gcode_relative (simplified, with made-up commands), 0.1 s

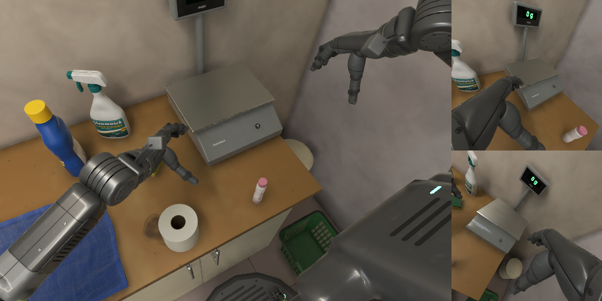R 381 -295 336, 0 0 -100, 100 0 0, 96, tips 15 -12 123, 21 106 124, 4 106 125, -13 107 122, -28 104 102. L 449 25 189, -20 -68 -71, -96 28 1, 96, tips 15 27 114, 21 -120 115, 4 -121 117, -13 -121 113, -29 -117 92. Camera 112 154 738, 46 -31 -83, -50 -86 5

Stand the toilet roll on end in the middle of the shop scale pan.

T1 G91 G1 X0.0 Y0.3 Z0.1
T2 G91 G1 X-11.2 Y18.1 Z-0.7 A0.0 B0.0 C-1.6 S96.0
